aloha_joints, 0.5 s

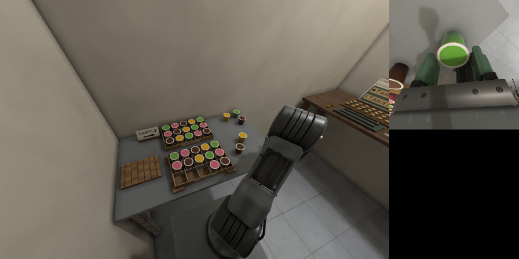R joints 58 34 95 0 51 -15, 317 -416 61, 0 0 -100, -69 -73 0, 60. Torso joints 430. Camera 18 141 662, 68 -22 -70, -31 -95 0
[1.018, 0.594, 1.659, -0.002, 0.889, -0.259, 0.64, 0.430]

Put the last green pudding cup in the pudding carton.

[1.018, 0.604, 1.664, -0.002, 0.872, -0.260, 0.60, 0.430]
